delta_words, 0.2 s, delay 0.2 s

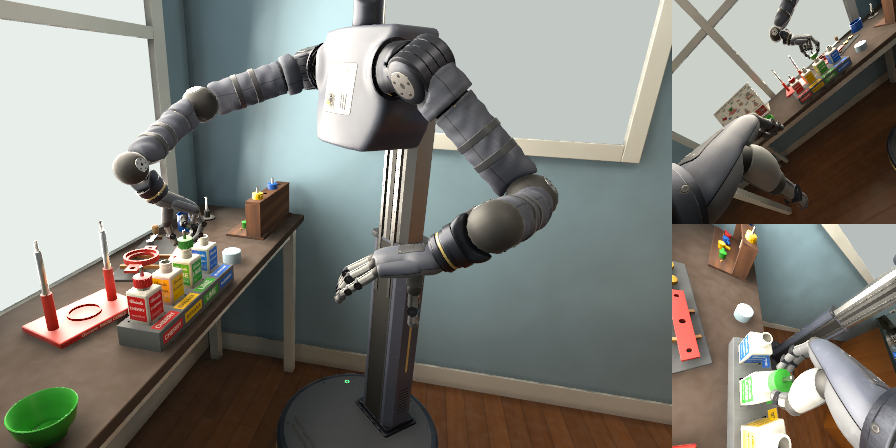R -369 408 1006, 4 100 -2, 74 -2 68, 30, tips 15 25 124, 23 69 125, 6 71 125, -10 43 56, -22 42 51. L 81 347 602, -25 96 8, 92 26 -29, 96, tips 15 12 123, 21 -106 124, 4 -106 125, -13 -107 122, -28 -104 102. Base. Camera 1362, 1 33 94, 100 -4 0

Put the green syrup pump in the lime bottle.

R down 13 tipaway 0 close 16t502521494i499490497m500488496r500500500l500500500 L right 0 B500500500
